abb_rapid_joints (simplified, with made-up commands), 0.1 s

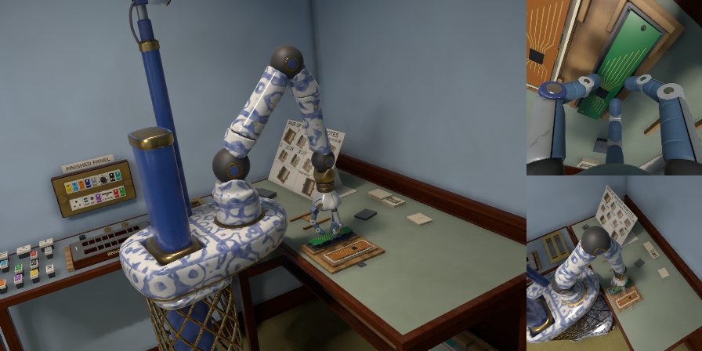R joints 21 31 3 140 -13 9 -89, 337 -90 50, 0 -1 -100, 11 99 -1, 33, tips 0 -27 146, 19 13 146, -19 13 146. Torso joints 584. Base. Camera -516 -1142 760, 48 81 -34, 83 -55 -13
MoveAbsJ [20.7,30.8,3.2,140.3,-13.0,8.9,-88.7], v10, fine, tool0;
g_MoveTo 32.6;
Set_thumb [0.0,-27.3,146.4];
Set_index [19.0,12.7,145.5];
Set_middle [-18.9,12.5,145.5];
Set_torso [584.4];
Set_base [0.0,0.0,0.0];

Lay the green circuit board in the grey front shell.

MoveAbsJ [19.4,31.4,2.3,140.1,-13.0,8.4,-88.1], v60, fine, tool0;
g_MoveTo 17.7;
Set_thumb [0.0,-23.3,145.2];
Set_index [18.0,10.1,145.3];
Set_middle [-17.6,9.5,144.8];
Set_base [0.2,-0.1,0.0];
